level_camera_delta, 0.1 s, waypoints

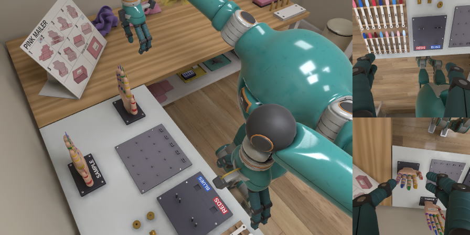R -128 540 742, 1 100 0, 67 0 -74, 55, tips 0 -36 146, 12 35 147, -12 35 147. L 144 549 229, 0 100 0, -44 0 90, 126, tips 0 75 145, 12 -74 147, -12 -74 147. Base. Camera 851, 1 79 62, 100 -1 0

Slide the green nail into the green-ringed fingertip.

R502500501501501501500t500500500i500500500m500500500 L499500500500500500500 B500500500
